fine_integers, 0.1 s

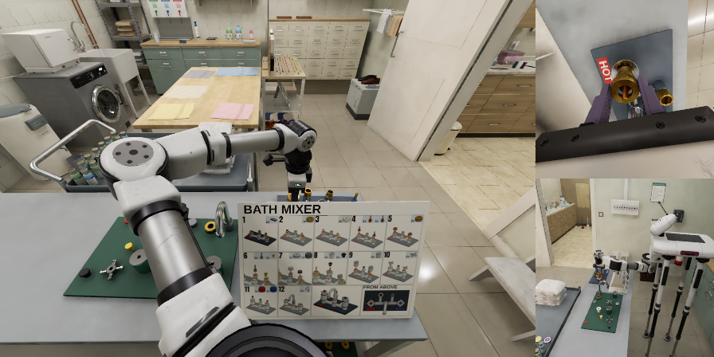R 721 -84 970, 0 0 -100, 100 -4 0, 39. Base. Camera 254 0 1462, 75 0 -66, 0 -100 0
72105,-8443,96987,22598,21816,-9,3868,0,0,0

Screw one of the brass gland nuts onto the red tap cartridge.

72205,-8444,96387,22599,21818,-10,3090,8,5,-3
